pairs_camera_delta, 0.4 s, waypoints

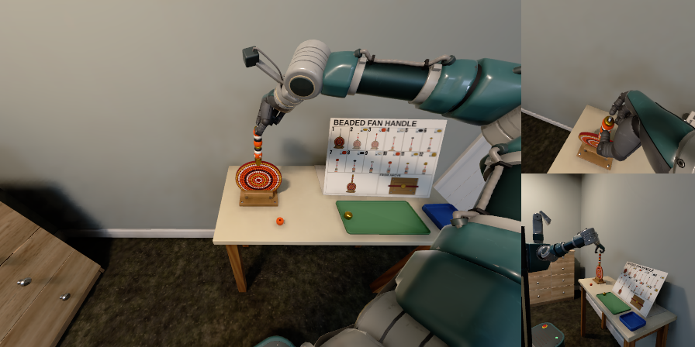R -11 -127 508, -43 67 61, 2 -67 74, 19, tips 17 24 107, 17 71 108, 7 44 74, -10 40 66, -22 39 60. Base. Head -25 42. Camera 554, 0 -74 -67

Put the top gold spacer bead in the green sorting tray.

position x=+2 y=-2 z=+15 grip=+1 thumb thumb_x=+0 thumb_y=+1 thumb_z=+0 index index_x=+0 index_y=-1 index_z=+0 middle middle_x=+0 middle_y=+0 middle_z=+0 ring ring_x=+0 ring_y=+0 ring_z=+0 little little_x=+0 little_y=+0 little_z=+0 | base forward=+0 left=+0 turn_left=+0.0 | head pan=+0.1 tilt=+0.0
